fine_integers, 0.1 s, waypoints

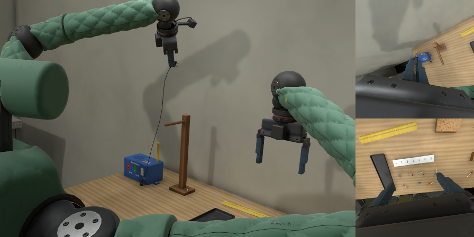R 640 -360 256, 0 0 -100, 0 -100 0, 110. L 744 110 492, 52 25 -82, -58 -61 -55, 8. Camera -325 -720 579, 79 58 -21, 60 -80 5
63997,-35993,25565,31411,0,-31,11000,74434,11044,49177,-24083,10480,-5387,794

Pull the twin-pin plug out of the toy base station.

64003,-36023,25554,31404,0,-13,11000,74337,10328,49198,-24089,10400,-5377,0
